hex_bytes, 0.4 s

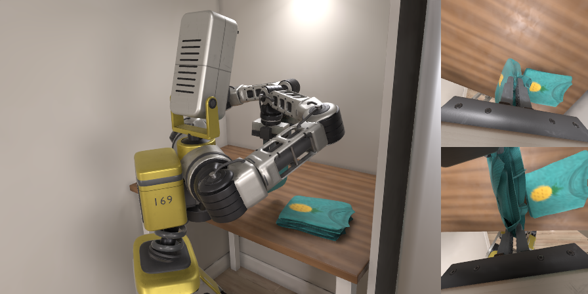R 135 406 1106, -6 100 6, 84 9 -53, 8. L 206 407 1219, -7 100 4, 84 8 -53, 7. Base. Camera 1424, -2 31 95, 100 6 0

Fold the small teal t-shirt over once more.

7FC809801800800800F527FA807801800800800EF18007FF68F
